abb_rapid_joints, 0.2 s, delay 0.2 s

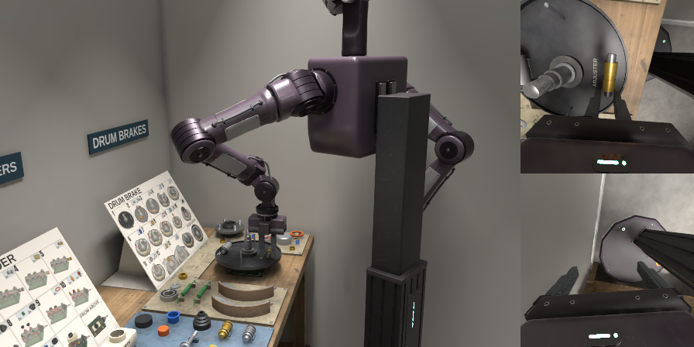R joints -56 1 1 92 0 -36 135, 26 -233 727, 0 -1 -100, -71 71 -1, 110. L joints 55 57 -108 125 -57 -42 87, 224 192 924, 0 0 -100, -88 -48 0, 23. Torso joints 923. Base. Camera -675 1167 1502, 67 -70 -24, -73 -68 -2
T_ROB_R: MoveAbsJ [-56.1,0.6,0.5,91.7,-0.3,-35.5,135.5], vmax, fine, tool0;
T_ROB_R: g_MoveTo 110.0;
T_ROB_L: MoveAbsJ [55.3,57.4,-108.2,125.3,-57.3,-41.7,87.1], vmax, fine, tool0;
T_ROB_L: g_MoveTo 22.5;
Set_torso [922.9];
Set_base [0.0,0.0,0.0];

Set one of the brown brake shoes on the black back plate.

T_ROB_R: MoveAbsJ [-56.2,0.6,0.5,91.7,-0.3,-35.5,135.4], vmax, fine, tool0;
T_ROB_L: MoveAbsJ [56.3,65.8,-105.3,132.9,-61.1,-40.7,99.2], vmax, fine, tool0;
T_ROB_L: g_MoveTo 41.5;
Set_base [-0.1,0.0,0.0];
